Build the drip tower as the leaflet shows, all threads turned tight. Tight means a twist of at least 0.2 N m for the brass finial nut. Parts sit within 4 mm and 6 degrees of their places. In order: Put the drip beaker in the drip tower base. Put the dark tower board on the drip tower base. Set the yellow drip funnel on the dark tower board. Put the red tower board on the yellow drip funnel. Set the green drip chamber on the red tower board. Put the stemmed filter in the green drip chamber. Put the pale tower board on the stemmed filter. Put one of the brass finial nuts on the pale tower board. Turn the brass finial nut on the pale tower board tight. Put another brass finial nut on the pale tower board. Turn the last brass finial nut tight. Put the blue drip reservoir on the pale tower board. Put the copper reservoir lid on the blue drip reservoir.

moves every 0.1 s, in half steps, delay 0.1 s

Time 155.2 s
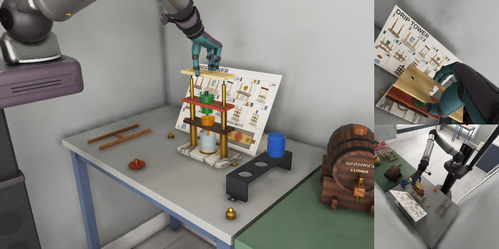C521 R514558520502600499572499570052t515510625i524576625m507577625r490542556l478542551e475481416

R497506499
hold
hold
hold
R497508499
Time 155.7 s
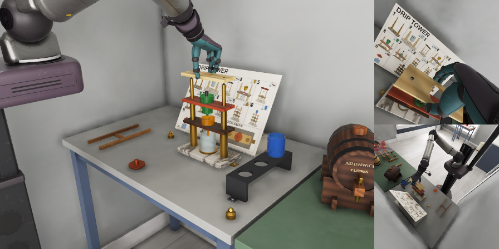C521 R514559520502600499572499570052t515510625i524576625m507577625r490542556l478542551e476482416

R497516499t504538491m498481494r499501500
R497520499
R498516501e505516497
hold
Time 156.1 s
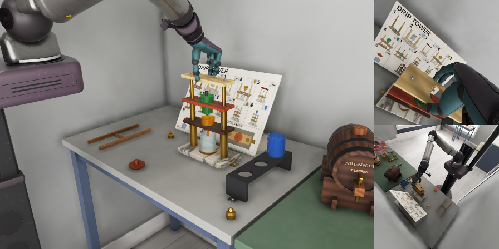C521 R513562520502600499572499570052t515510625i523576625m506577625r490543556l478542551e476483416

R499504498
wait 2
R499500498t502520498i499490499m500491498
Rt499500500i500499500m500499500
R499498498t500498500i500502500m500502500
R497496499t500496500i500504500m500504500
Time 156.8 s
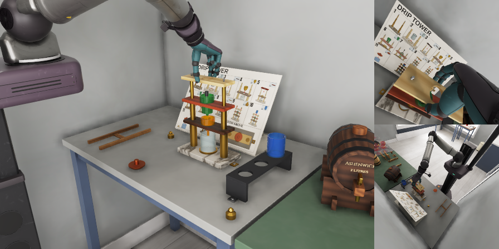C521 R514562520502600499572499570055t515507625i523577626m506577626r490543556l478542551e477485416

R497486499t500493500i500511500m500511500r500499502l500499501
R497474499t500495500r501497503l501497503
R496454498t500500499r500499505l501498506
R491436494t500503500r500499504l501499503e482466490
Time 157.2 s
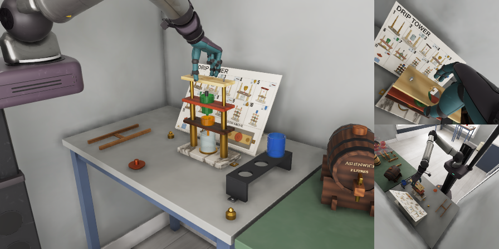C521 R514560520502600499572499569071t515502625i523587626m506587626r490541558l478540553e476484416

R485416488t500503500l500500502e471456480
R476402480r500500502l500500502e461450472
R470394472t500501500r500500502e452446469
R465394470r500500502e447448465
